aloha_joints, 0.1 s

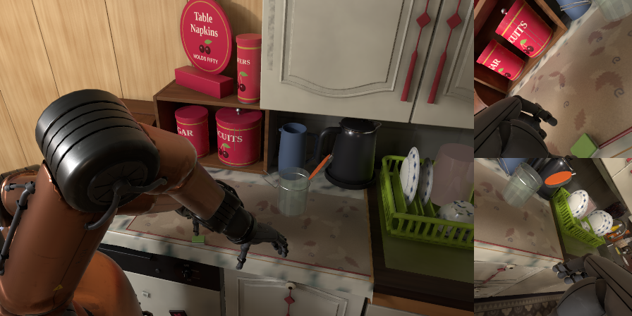R joints -7 18 1 132 -109 22 104, 445 -139 158, 0 0 -100, 100 0 0, 81, tips 13 -10 103, 18 89 104, 3 90 105, -11 90 102. L joints -76 82 -70 126 51 21 42, 411 124 62, 1 0 -100, -51 -86 -1, 30, tips 13 -10 104, 13 -68 105, 5 -37 63, -8 -33 56. Torso joints 171. Camera 133 -594 741, 42 74 -52, 87 -50 -1
[-1.328, 1.436, -1.218, 2.204, 0.883, 0.366, 0.727, 0.37, 0.013, -0.010, 0.104, 0.013, -0.068, 0.105, 0.005, -0.037, 0.063, -0.008, -0.033, 0.056, -0.125, 0.323, 0.012, 2.311, -1.904, 0.386, 1.824, 1.00, 0.013, -0.010, 0.103, 0.018, 0.089, 0.104, 0.003, 0.090, 0.105, -0.011, 0.090, 0.102, 0.171]

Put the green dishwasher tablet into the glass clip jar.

[-1.308, 1.469, -1.166, 2.193, 0.910, 0.344, 0.749, 0.37, 0.013, -0.009, 0.105, 0.013, -0.068, 0.105, 0.005, -0.036, 0.063, -0.008, -0.033, 0.056, -0.124, 0.323, 0.012, 2.310, -1.905, 0.386, 1.824, 1.00, 0.013, -0.010, 0.103, 0.018, 0.089, 0.104, 0.003, 0.090, 0.105, -0.011, 0.090, 0.102, 0.171]
